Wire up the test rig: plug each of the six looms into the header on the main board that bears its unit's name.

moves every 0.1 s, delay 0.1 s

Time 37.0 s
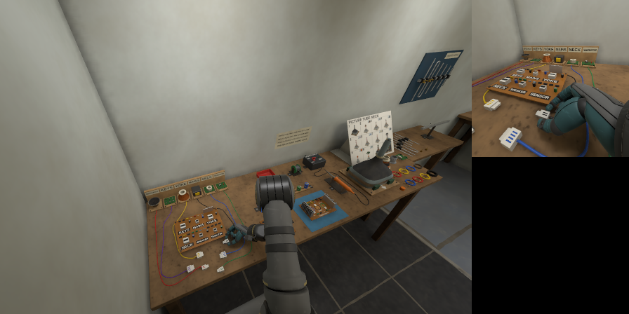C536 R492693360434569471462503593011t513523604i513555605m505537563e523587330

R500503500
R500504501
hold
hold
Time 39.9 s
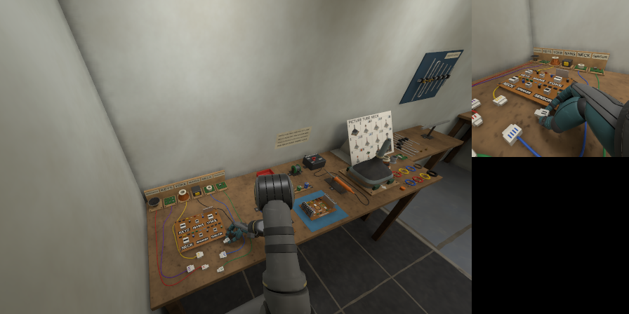C536 R492689360441573467449498586003t513528604i513551605m506537557e522585328

R501466502525481492500
R498467504526481492500
R491471507526481491500m500500498
R483477509526481491500
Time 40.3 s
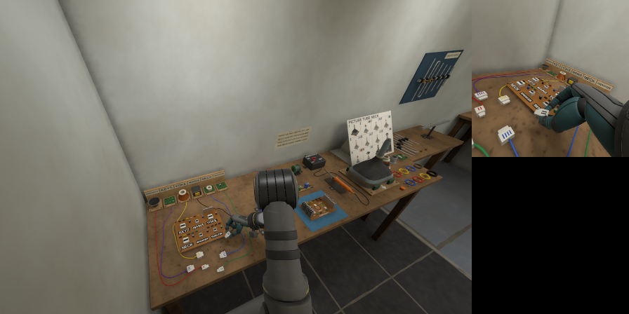C536 R493678361454586478433482572003t513528604i514551605m506537555e521575322

R476483511526481491500
R471489512526482492500
R469492512526482492500
R468494512526482492500
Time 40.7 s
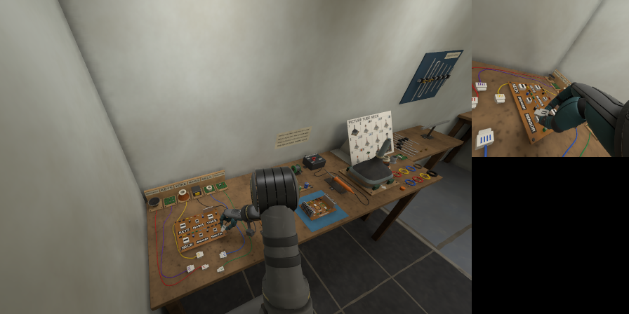C536 R487672365466594495417472549003t513529604i514551605m506537553e518570316

R468495511526481491500
R469496511526481491500
R469496511526482491500
R469497512526482492500
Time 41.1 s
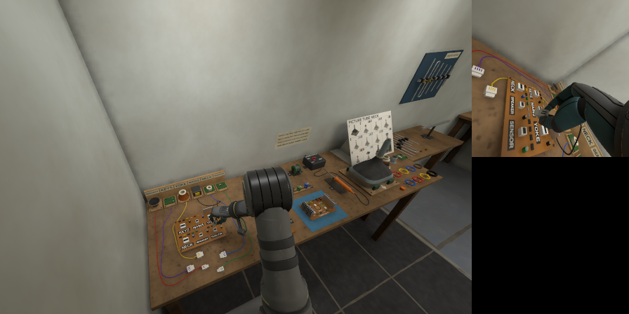C536 R478671369473595516407470523003t513529604i514551605m506537553e514569315

R469498512526482492500
R469499512526481491500t502510497m500501499
R470502512526482491500
R472505512526481491500
